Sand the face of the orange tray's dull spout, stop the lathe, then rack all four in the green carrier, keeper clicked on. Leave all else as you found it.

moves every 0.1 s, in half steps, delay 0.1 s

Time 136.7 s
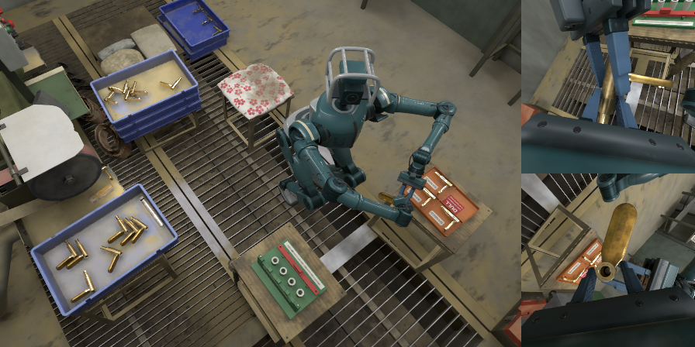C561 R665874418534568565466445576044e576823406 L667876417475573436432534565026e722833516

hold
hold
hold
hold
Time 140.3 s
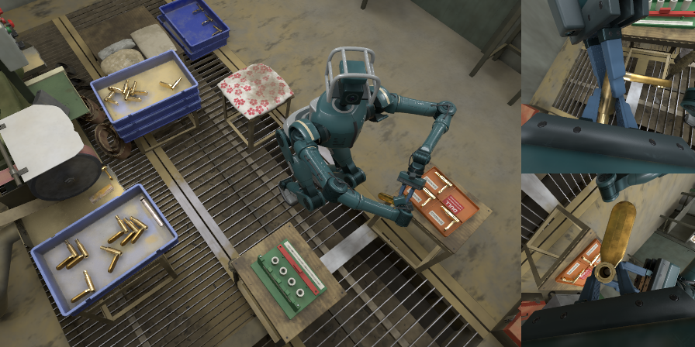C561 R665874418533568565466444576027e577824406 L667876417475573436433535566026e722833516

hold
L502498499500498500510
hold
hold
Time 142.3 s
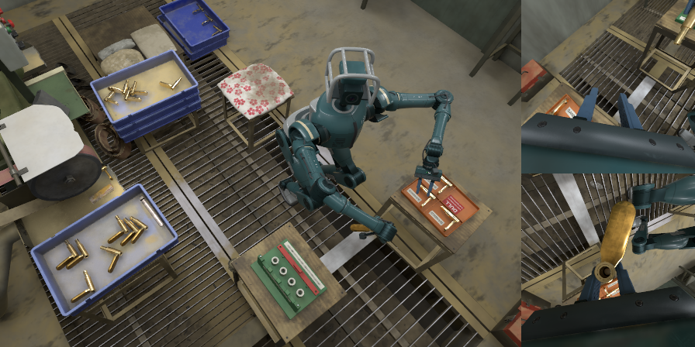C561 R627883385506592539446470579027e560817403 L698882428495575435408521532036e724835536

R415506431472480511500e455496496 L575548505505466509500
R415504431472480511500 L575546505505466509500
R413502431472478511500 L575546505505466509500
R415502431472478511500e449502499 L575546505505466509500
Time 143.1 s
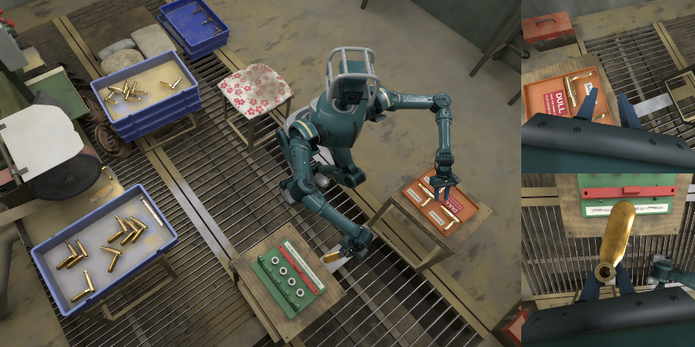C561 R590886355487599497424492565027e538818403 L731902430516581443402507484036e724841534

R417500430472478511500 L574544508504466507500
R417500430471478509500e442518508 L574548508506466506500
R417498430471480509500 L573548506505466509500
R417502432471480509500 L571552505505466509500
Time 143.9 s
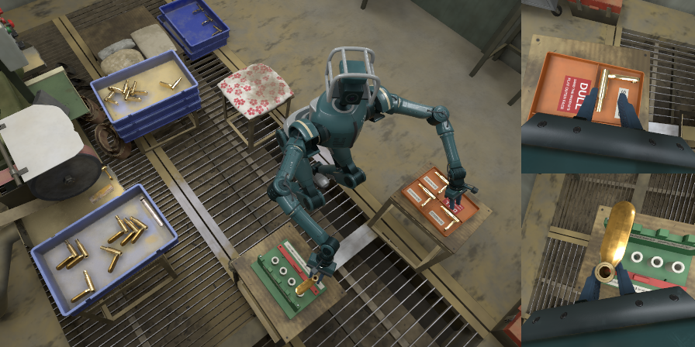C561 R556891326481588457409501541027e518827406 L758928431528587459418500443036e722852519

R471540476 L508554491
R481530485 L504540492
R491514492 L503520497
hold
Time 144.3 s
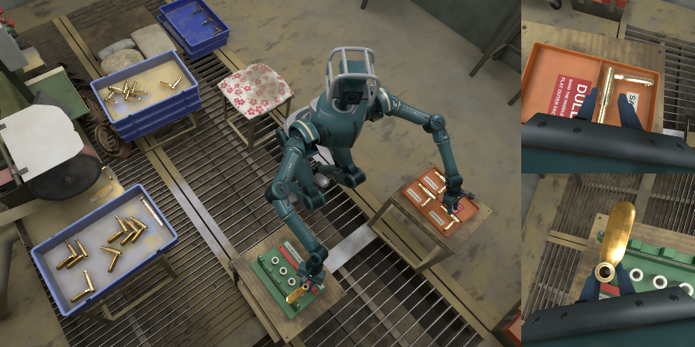C561 R549900322482588456409501541027e518831406 L760938429528587459418500443036e719857515

L500500500
hold
hold
R500496500
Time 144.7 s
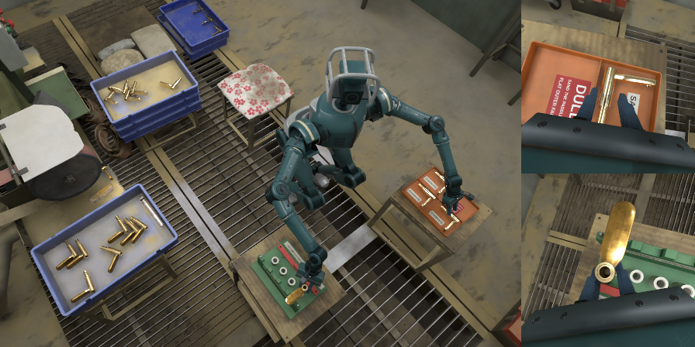C561 R550900321482588456409502541027e518831406 L760939429528587459418500443036e719857515

hold
R502494499
hold
hold
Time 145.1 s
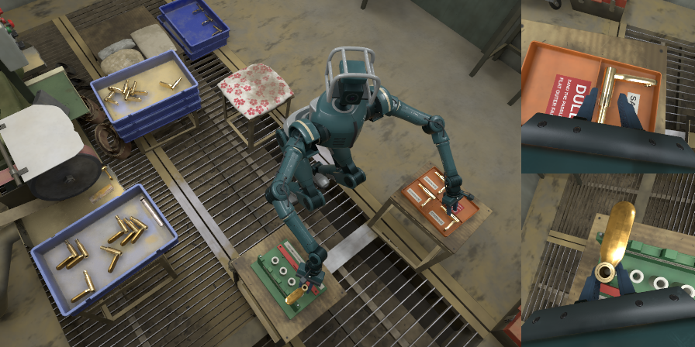C561 R550899321482588456409502541027e519831406 L760939429528587459418500443036e719857515

hold
hold
hold
hold
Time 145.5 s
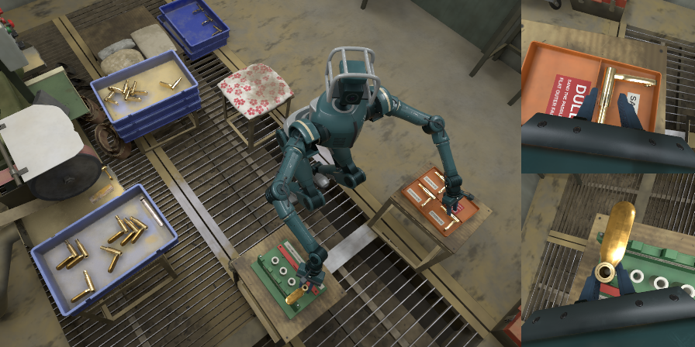C561 R550899321482588456409502541027e519831406 L760939429528587459418500443036e719857515

hold
hold
hold
hold
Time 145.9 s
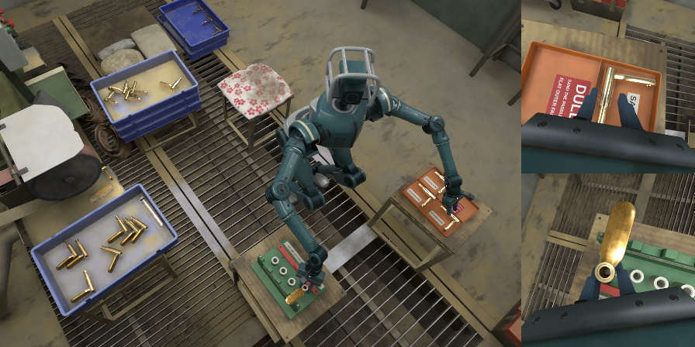C561 R550899321482588456409502541027e519831406 L760939429528587459418500443036e719857515

hold
hold
hold
hold
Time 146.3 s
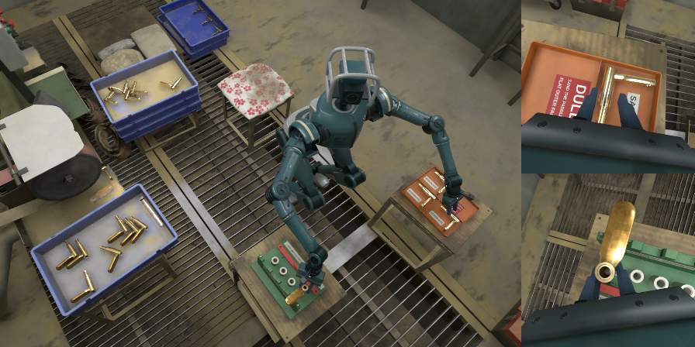C561 R550899321482588456409502541027e519831406 L760939429528587459418500443036e719857515

hold
hold
hold
hold
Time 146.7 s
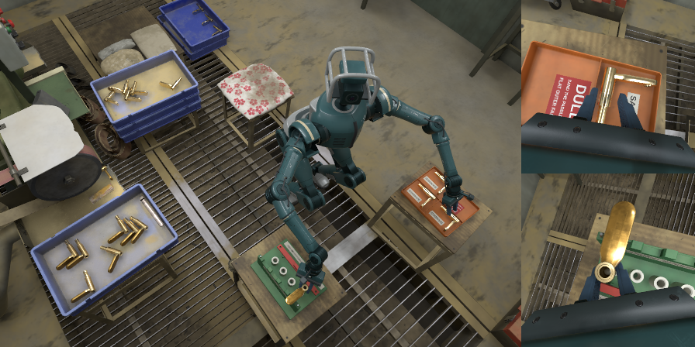C561 R550899321482588456409502541027e519831406 L760939429528587459418500443036e719857515

hold
hold
hold
hold
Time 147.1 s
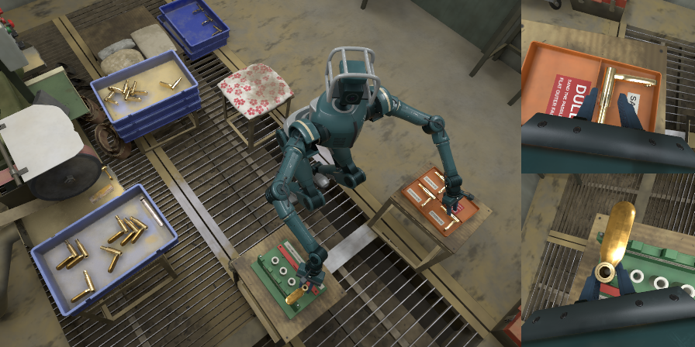C561 R550899321482588456409502541027e519831406 L760939429528587459418500443036e719857515

hold
hold
hold
hold
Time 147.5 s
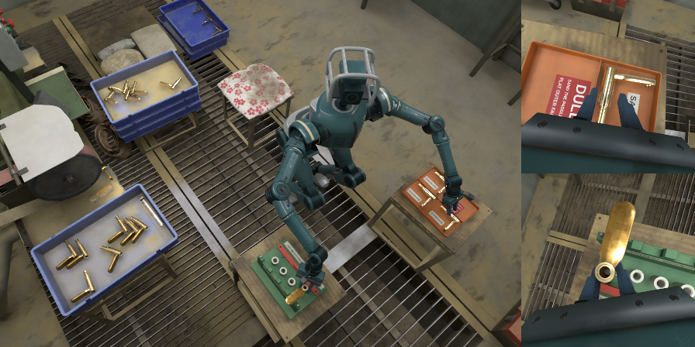C561 R550899321482588456409502541027e519831406 L760939429528587459418500443036e719857515

hold
hold
hold
hold
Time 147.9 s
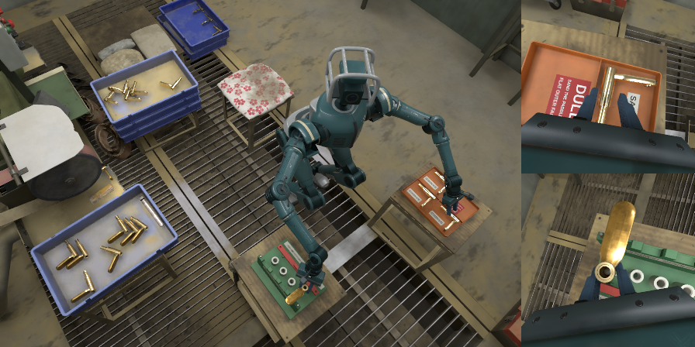C561 R550899321482588456409502541027e519831406 L760939429528587459418500443036e719857515

hold
hold
hold
hold
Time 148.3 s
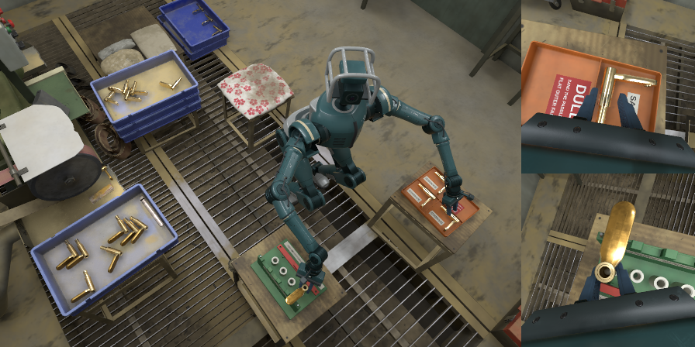C561 R550899321482588456409502541027e519831406 L760939429528587459418500443036e719857515

hold
hold
hold
hold
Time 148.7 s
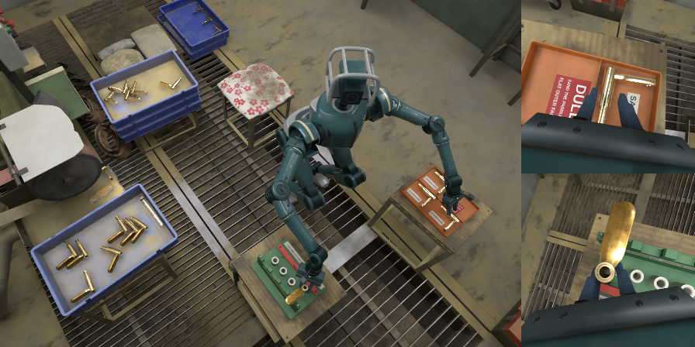C561 R550899321482588456409502541027e519831406 L760939429528587459418500443036e719857515

hold
hold
hold
hold
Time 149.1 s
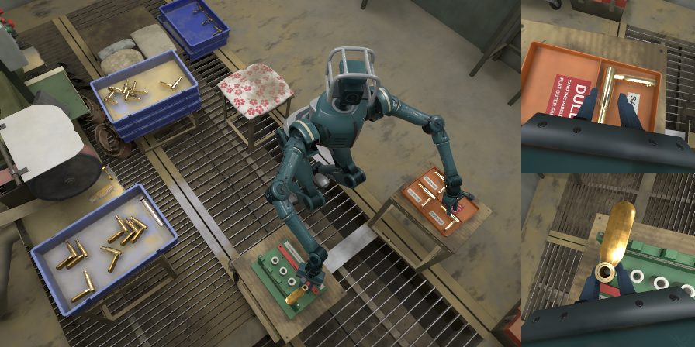C561 R550899321482588456409502541027e519831406 L760939429528587459418500443036e719857515

hold
hold
hold
hold
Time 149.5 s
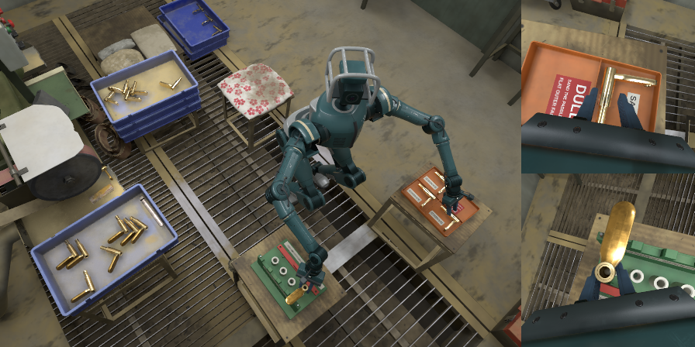C561 R550899321482588456409502541027e519831406 L760939429528587459418500443036e719857515

hold
hold
hold
hold
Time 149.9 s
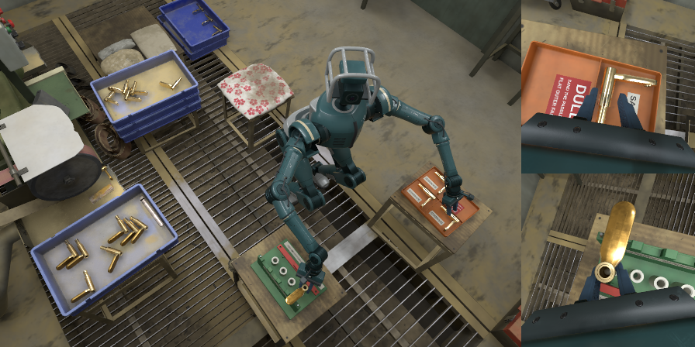C561 R550899321482588456409502541027e519831406 L760939429528587459418500443036e719857515

hold
hold
hold
hold
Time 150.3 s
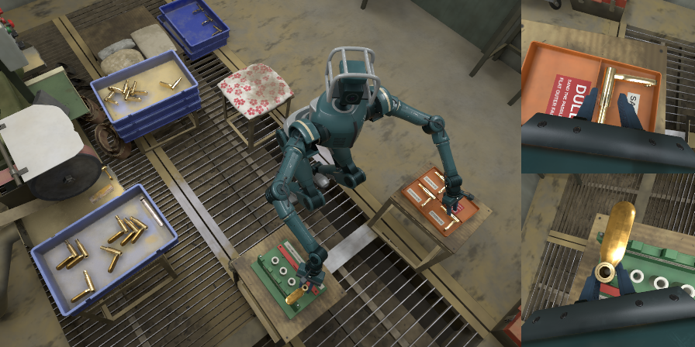C561 R550899321482588456409502541027e519831406 L760939429528587459418500443036e719857515

hold
R498498501499500503500
R499502503 L501504497
R499506503499500503500 L503506495502500499500
R496508501497502503500 L502508493
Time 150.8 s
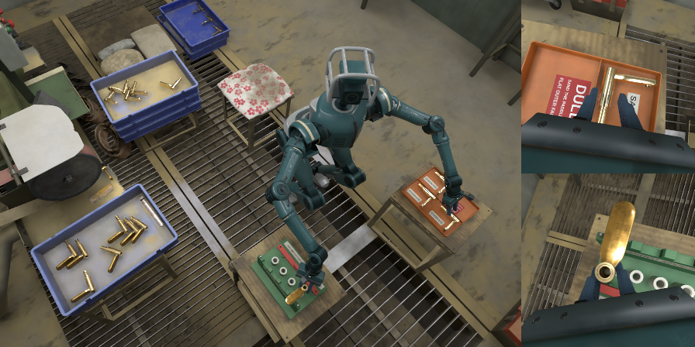C561 R550900322481587455409501541027e519831406 L760939429528587459418500443036e719858514

R496506501 L500508494
R497506503499500503500 L501508497
R497506503499500503500 L501508497
R499508503 L502510499
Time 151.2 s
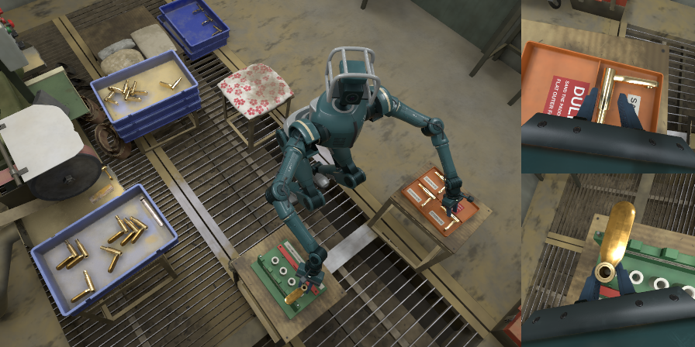C561 R549902322479587455409500541027e519832406 L760941428528587460418500443036e718859512

R498508501499502503500 L500510500
R498508501 L500510500
R501508502 L500510500
R501508502 L500510500
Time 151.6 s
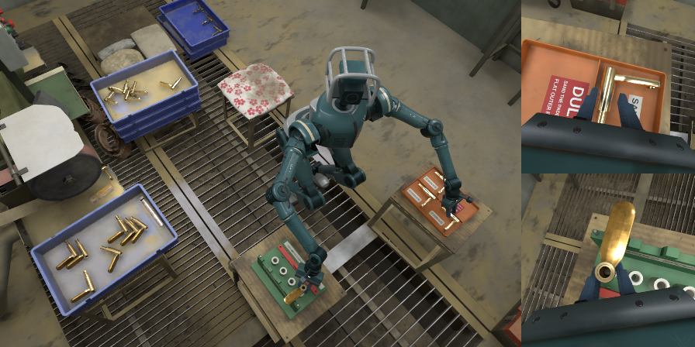C561 R548905322478586455409499542027e519833405 L760943428528587460418500443036e717861511

R500508500 L499508498
R498506501 L495506497
R500504500 L492504496
R500506500 L492502496
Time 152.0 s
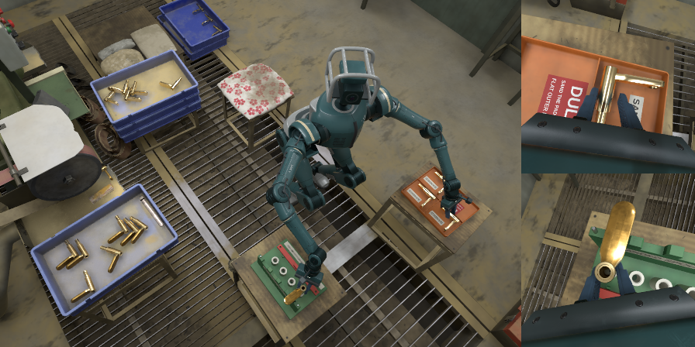C561 R548907322478586454409499542027e520833405 L760945427528587460418500443037e717861510

R500508500 L494502496
R500508500 L497502497
R500506500 L500502500
R500506500 L500504500
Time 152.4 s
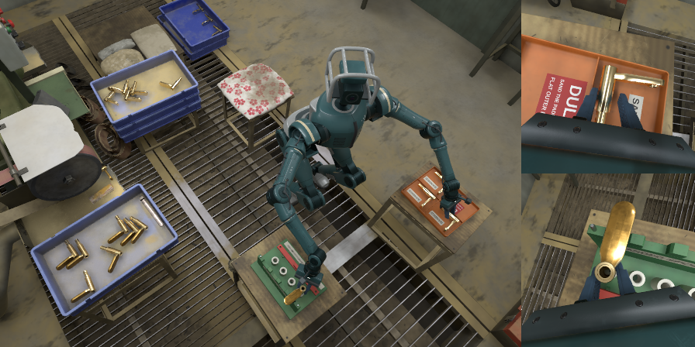C561 R548909322478586455409499542027e520834405 L760945427529587460418501443037e717861510

R500508500 L500506500500500500500
R498508501 L500508500
R498508501 L500510500
R498508501 L500510500
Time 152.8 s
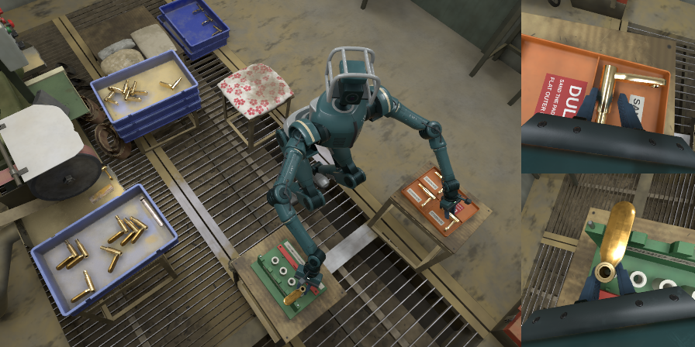C561 R548912322478586455409499542027e520835405 L760946427529587460418501443037e716862509

R500508500 L500510500
R500508500
R500508500 L498504501
hold
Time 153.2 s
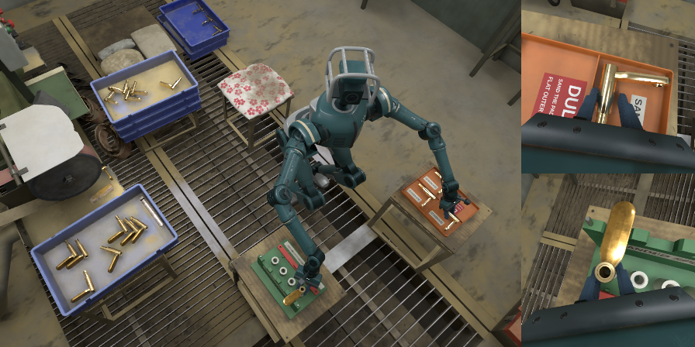C561 R548914322478586455409500542027e521836404 L760947427529587460418501443036e716863509

R498498501
hold
hold
R500496500499500503517 L500500500500500500463
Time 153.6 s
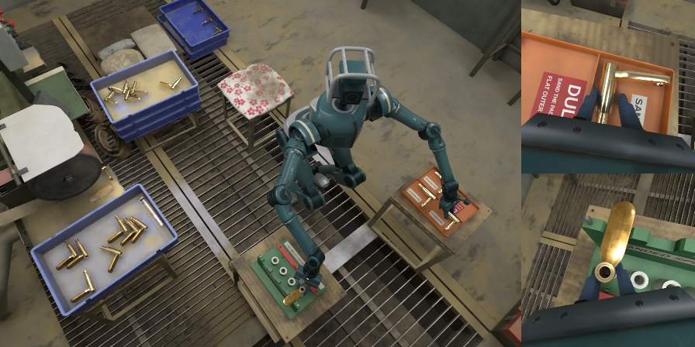C561 R548914322478586454409500542027e521836404 L760948427529587460418501443037e716863509

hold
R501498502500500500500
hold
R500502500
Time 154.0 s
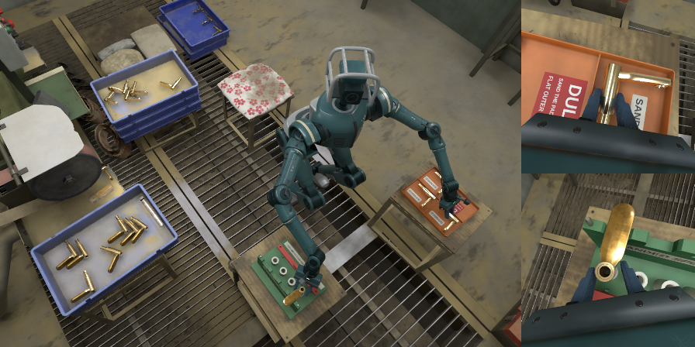C561 R548913322478586454409499542044e521836404 L760948428529587460418501443026e716863509

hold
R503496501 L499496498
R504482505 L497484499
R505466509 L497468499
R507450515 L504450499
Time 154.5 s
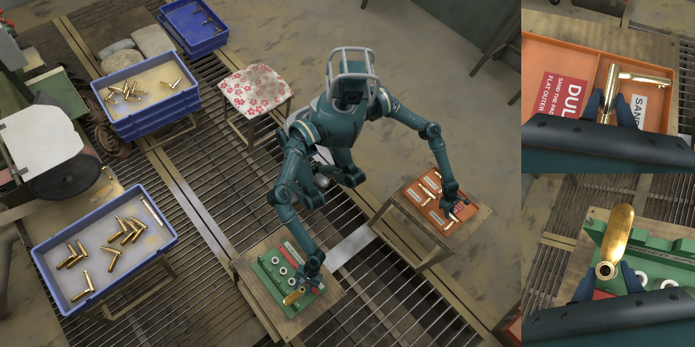C561 R549911323478586454409499542044e520835405 L759946427528587461418501443026e717861510

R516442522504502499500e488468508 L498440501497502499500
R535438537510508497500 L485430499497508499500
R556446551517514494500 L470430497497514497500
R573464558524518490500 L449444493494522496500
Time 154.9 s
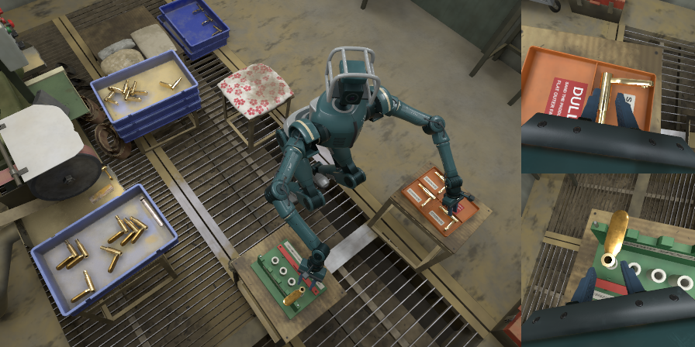C561 R554899329478588459411499546044e519828406 L758933427528586458416501446019e721854517

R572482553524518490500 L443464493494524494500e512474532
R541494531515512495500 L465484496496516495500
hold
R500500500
